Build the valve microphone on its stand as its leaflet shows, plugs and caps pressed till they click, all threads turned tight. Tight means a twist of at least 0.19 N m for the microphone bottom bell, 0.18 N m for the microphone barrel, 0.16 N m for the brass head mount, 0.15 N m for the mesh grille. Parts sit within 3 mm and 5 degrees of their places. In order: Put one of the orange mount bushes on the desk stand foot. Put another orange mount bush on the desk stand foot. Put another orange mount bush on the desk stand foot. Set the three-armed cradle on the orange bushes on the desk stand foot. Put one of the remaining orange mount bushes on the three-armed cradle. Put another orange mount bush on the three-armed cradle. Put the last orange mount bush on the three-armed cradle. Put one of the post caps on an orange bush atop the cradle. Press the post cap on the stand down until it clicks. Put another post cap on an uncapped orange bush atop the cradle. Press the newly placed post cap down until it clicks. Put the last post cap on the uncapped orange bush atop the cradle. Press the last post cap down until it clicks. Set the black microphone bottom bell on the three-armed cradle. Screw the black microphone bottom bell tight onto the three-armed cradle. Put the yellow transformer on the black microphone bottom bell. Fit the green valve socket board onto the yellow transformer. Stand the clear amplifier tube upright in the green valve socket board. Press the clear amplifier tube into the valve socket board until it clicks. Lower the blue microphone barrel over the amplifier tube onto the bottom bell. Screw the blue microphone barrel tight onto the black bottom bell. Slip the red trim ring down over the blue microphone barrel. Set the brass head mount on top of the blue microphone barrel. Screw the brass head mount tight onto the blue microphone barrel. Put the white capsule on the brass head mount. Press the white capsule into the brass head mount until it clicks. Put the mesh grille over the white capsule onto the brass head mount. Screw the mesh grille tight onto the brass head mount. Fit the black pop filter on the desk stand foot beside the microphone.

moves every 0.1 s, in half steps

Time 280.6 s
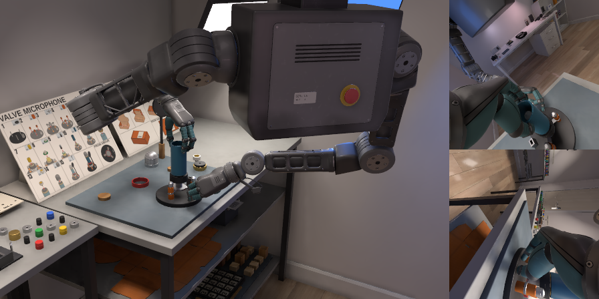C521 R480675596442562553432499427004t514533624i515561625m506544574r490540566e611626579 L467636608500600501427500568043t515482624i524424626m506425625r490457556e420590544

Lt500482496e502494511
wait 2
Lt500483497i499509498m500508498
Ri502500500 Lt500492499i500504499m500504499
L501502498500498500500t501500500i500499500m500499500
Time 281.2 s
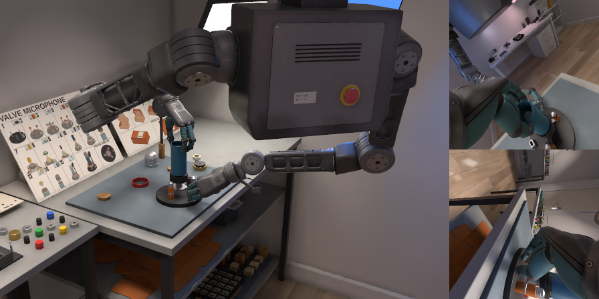C521 R480675596442562553432499427004t514533624i515561625m506544574r490540566e611626579 L467636608500600501427500569043t514483624i524424625m505424625r490457556e420589545

L501502498500490500500t500502500i500497500m500498500
L501502498500476500500t500504500i500496500m500496500
L501502498500444500500t500505500i500494500m500495500r500501503
L501502498500414500500t501504500i500496500r500502506
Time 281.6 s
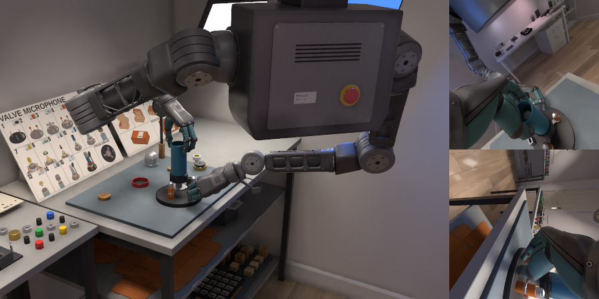C521 R480675596442562553432499427004t514533624i516561625m506544574r490540566e611626579 L467636608500600501416499554052t514487624i524420625m505420625r490458556e418590541

L501502496500396500500t501502500m501498500r500503506
Rt506499501 L502500497501392498500r500501506
L501500498501392498500i500501500r500500504
Ri501499501 L501500498501392498500r500500503e470460415
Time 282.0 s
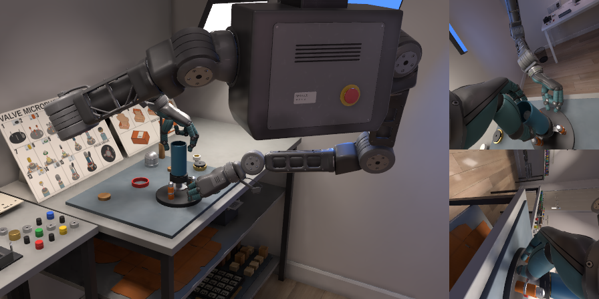C521 R480675596443562553431499427004t514533624i516561625m506544574r490540566e611626579 L467636608499600500402499483056t515489624i524418625m506418625r490460564e412587523

L501500498500394500500
L504500498501400498500r500500501e488476437
L506500499503402500500e509518443
L506500499501402498500e534566448
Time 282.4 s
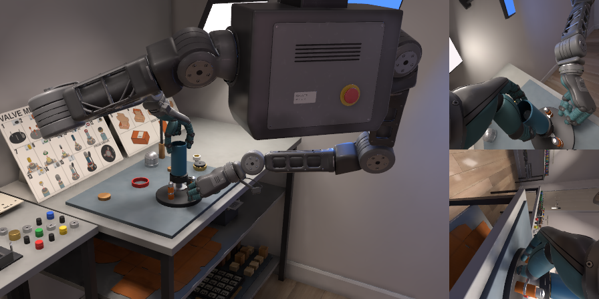C521 R480675596442562553432499427004t514533625i515560626m506544574r490540566e611625579 L467636608499600500437500422056t515489624i524418625m506418625r490460566e410583510

L503500500500398500500e554592460
L500500500500394500500
L500500500500392503500
Rt506500500i502501500 L502500501500392503500
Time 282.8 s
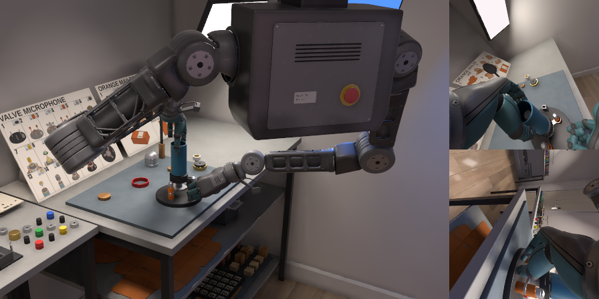C521 R480675596442562553432499427004t514533625i515560626m506544574r490540566e611625579 L467636608500600500505500400056t515489624i524418625m506418625r490460566e421601506

L503500500500390500500
L503500500500390500500
Ri501501500 L504500498499418502500
L504500498498458503500
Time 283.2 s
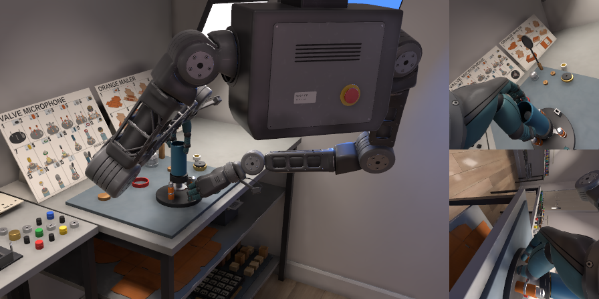C521 R481675596442562553432499427004t514533624i515561626m506544574r490540566e610625579 L467636608501600502569501427056t515489624i524418625m506418625r490460566e439618514

hold
hold
Lt500498500i500501500m500501500
Lt500495500i500505500m500505500
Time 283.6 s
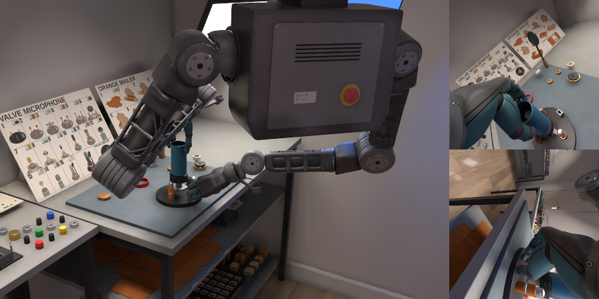C521 R480675596443562553432499427004t514533624i515561625m506544574r490540566e611625579 L467636608499600501573501431054t515488624i524419625m506419625r490460566e441618516

Lt500495500
Rt505499500i501500500 Lt500495500i500505500m500505500
Lt500496500i500505500m500505500
Lt499500500i500501500m500501500
Lt500493499i499503499m500503499r500500499
Lt501486498i499506499m500505498r500500497
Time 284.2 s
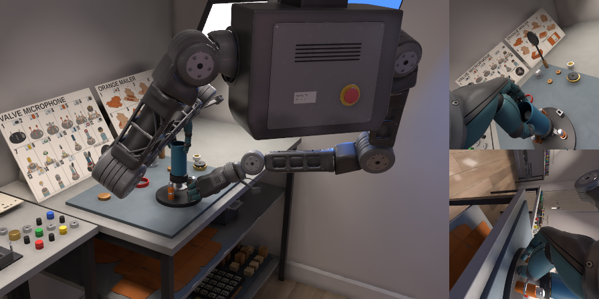C521 R480675596442562553432499427005t514533624i515561625m506544574r490540566e611625579 L467636608499600500573501431045t515483624i524424625m506423625r490460565e441618516

Rt506499500 Lt501482497i499508499m500508498
Ri502499500 L501502498500528500500t501484497r500500497
L501502498498570499500t501483497i499510498m500509498r500500497
L500502497498600499500
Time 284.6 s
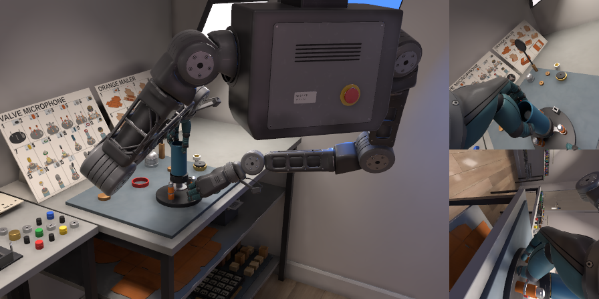C521 R480675596442562553432499427005t514532624i516561625m506544574r490540566e610625579 L467636608499600500548500412043t516482624i524425625m506424625r490460561e435615512

Ri501499501 L500502497500610497500r500500497e401406449
L500502497501612498500i499509499
L501502496501612498500r500499497
Rt506501501 L501502498500608497500e433400511
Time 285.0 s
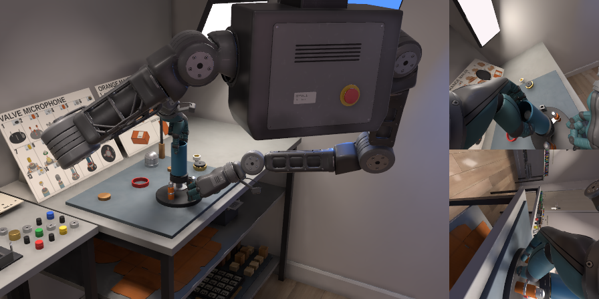C521 R480675596442562553432499427005t514532624i516560626m506544574r490540566e611626579 L467636608499600500472500404043t516482624i524425625m506424625r490459558e417596505

Ri501501500 L501502498500602497500e442404532
L498502499500598497500r500499499e461430544
L498502499500594497500
L498504499498594499500
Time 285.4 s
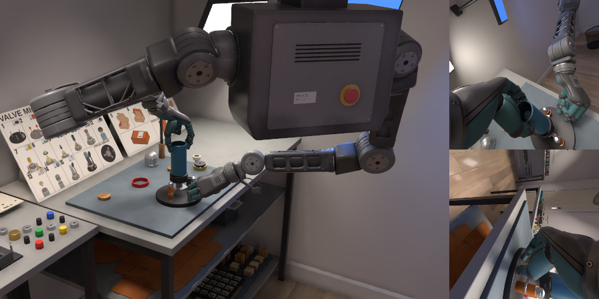C521 R481675596443562553432499427004t514533624i515561626m506544574r490540566e611626578 L467636608500600500418500443043t516482624i524425625m506424625r490458557e409583513

L501504498500600500500r500499499
L501504498500608500500
L501504498500612500500
L501502498499614502500
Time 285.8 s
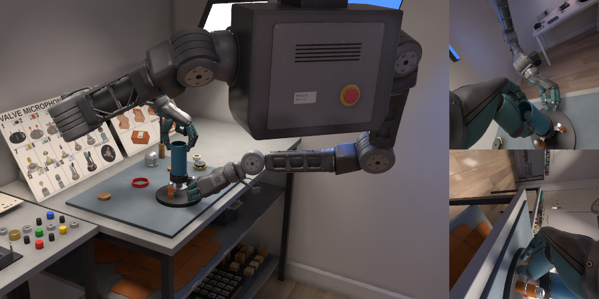C521 R480675596443562553431499427004t514533624i515561625m506544574r490540566e611626578 L467636608500600501401500514043t516482624i524425625m506424625r490457556e414589528

L500502497499614502500
L500502500499608502500
Rt506499501 L500502500497572500500
L501502498499532502500
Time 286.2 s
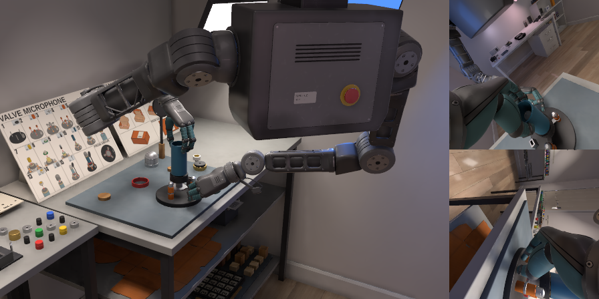C521 R481675596443562553431499427004t514534625i515562626m506544574r490540566e611626578 L467636608501600500427500568043t516482624i524425626m506424625r490457556e421591544

Ri502499500 L500502497
hold
Rt506498500i502498500 Lt500486498i499507499m500507499
L501502498500498500500t500495500i500503500m500503500
L501502498500496500500t500501500i500499500m500499500
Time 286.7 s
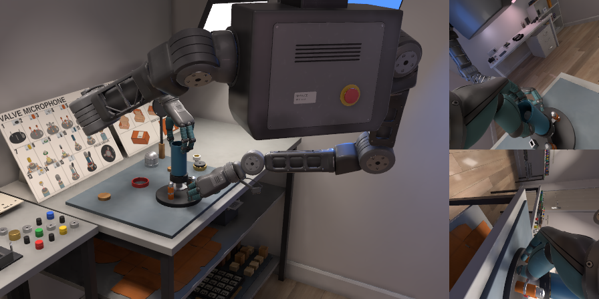C521 R480675596443562553431499427005t514533624i515561625m506544574r490540566e611626578 L467636608500600501427500569045t515483625i524424626m506424625r490457556e421591545

L500502497500490500500t500503500i500497500m500497500
L500504497500480500500t500505500i500495500m500495500e490494486
L501502498500448500500t500505500i500494500m500495500r500502504
L501500498500416500500t500503500i500496500m500497500r500501505
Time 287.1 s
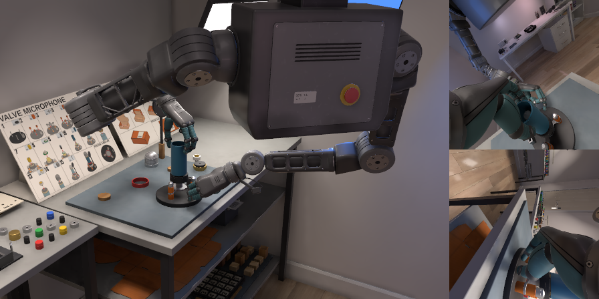C521 R480675596442562553432499427005t514533624i515561626m506544574r490540566e610625579 L467636608500600501412499548055t515488624i524418626m506418625r490458558e419590541

L500500497500396500500i500499500m500499500r500501505
L500502497500392500500r500501506
L501500498501392498500
L501500498501392498500r500501504
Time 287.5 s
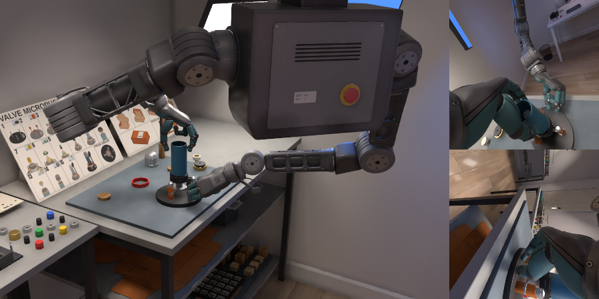C521 R480675596442562553432499427005t514533624i516561625m506544574r490540566e610625579 L467636608499600500403499475056t515489624i524418626m506418625r490460565e413588524

L501500498501394498500
L504500498501398498500
Ri501500500 L506500499501402498500e506512443
L506498499501404498500e537566448
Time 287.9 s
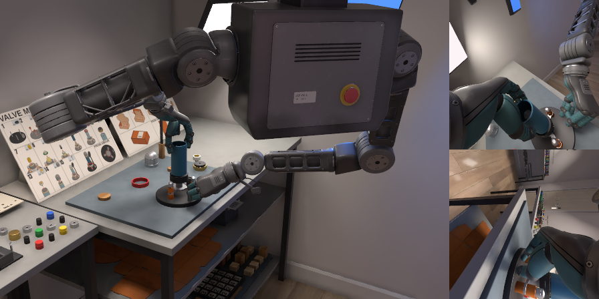C521 R480675596443562553432499427005t514532624i515560625m506544574r490540566e611625579 L467636608500600500443500418056t515489624i524418626m506418625r490460566e410584510

L504502498500400500500e559598456
L501500498499394502500
L500500500499390502500
L502500501500390503500
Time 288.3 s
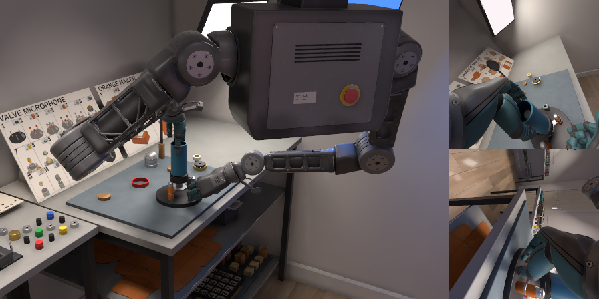C521 R480675596443562553432499427005t514533624i515561625m506544574r490540566e611626578 L467636608500600500513500401056t515489624i524418626m506418625r490460566e422602505

L503500500500390503500
L503500500499390502500
L503500500500414500500
L504500498499454502500
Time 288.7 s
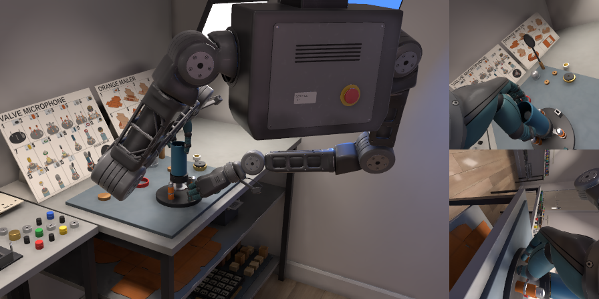C521 R480675596442562553432499427004t514533624i515561625m506544574r490540566e610626578 L467636608501600502571501430056t515489624i524418626m506418625r490460566e440619514

hold
L501502498
hold
Lt500495500i500505500m500505500
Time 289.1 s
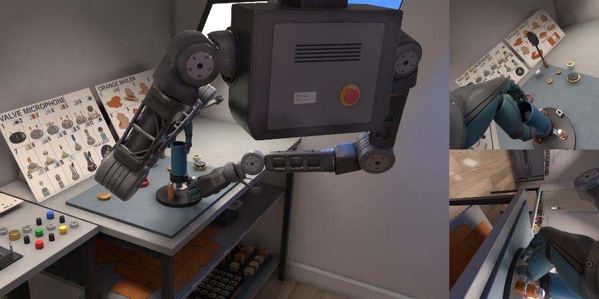C521 R480675596442562553432499427005t514533624i515561625m506544574r490540566e611626579 L467636608500600501573501431056t515489624i524418626m506418625r490460566e442620516

hold
Rt505500501 Lt500495500i500505500m500505500
Lt500496500i500506500m500505500
Rt506500501 Lt500501500i500506500m500501500
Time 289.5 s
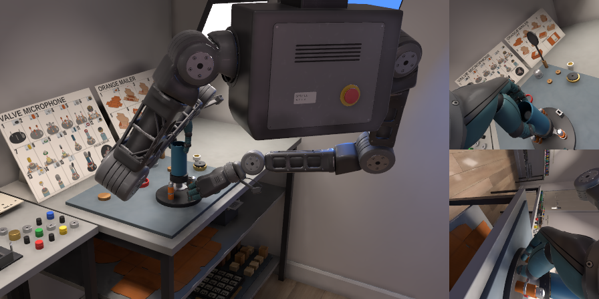C521 R481675596443562553431499427004t514533625i515561626m506544574r490540566e611626578 L467636608500600500572501431046t515484625i524424626m506423626r490460566e442620516

Lt500497499i499502499m500502499
Lt500489499i499504499m500504499r500500498
Rt506499501 Lt501482497i499506498m500507498r500500497
L501502498500524500500t501482497i499508499m500508498r500500497
Rt506498500i502498500 L501502498500566500500t501482497i499510499m500510498r500500497
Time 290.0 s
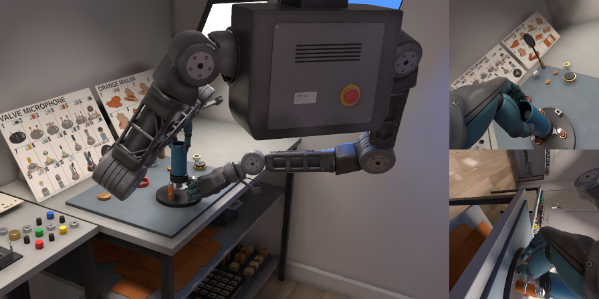C521 R481675596443562553431499427004t514534625i515562626m506544574r490540566e611626578 L467636608500600500564501423043t515482624i524425625m506424625r490460563e441619515

L500502497498598499500t501483497r500500497
L500502497498610499500i499510498m500509498r500500497
L501502496500612497500r500500497
L501502496500612497500
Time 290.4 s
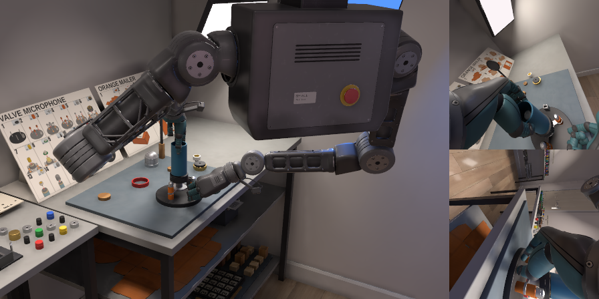C521 R480675596442562553432499427005t514533624i515561626m506544574r490540566e611626578 L467636608499600500493500400043t516483624i524425625m506425625r490460559e423603505

L501502498501610498500r500499497e429404506
L501502498501606498500e436404531
Rt505499501 L500502497500602497500e452418547
L497502498500598497500t500482497r500499499
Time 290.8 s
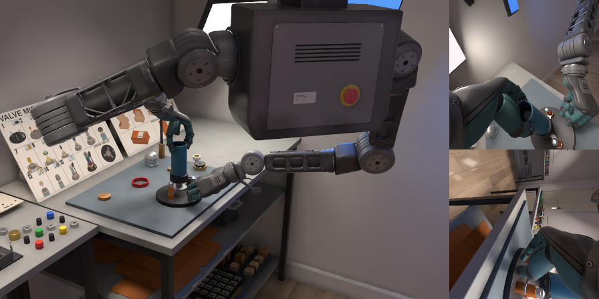C521 R480675596443562553432499427004t514533624i515561626m506544574r490540566e611626578 L467636608499600501428500431043t516483624i524425625m506425625r490459557e411585510

L498504499498598499500
L501504498498604499500
L501502498498610499500r499499499
Rt505499500 L501502498498612499500
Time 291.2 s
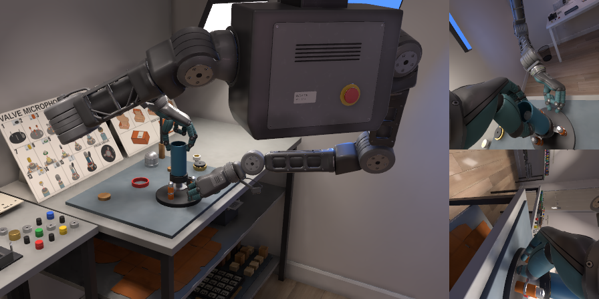C521 R480675596443562553431499427004t514533625i515561626m506544574r490540566e610625578 L467636608500600501400500496043t515483624i524425625m506425625r490458556e413589524

L501504498500612500500
L501502498500612500500
Rt505499500 L501502498499606502500e529492590
L500502500499568502500
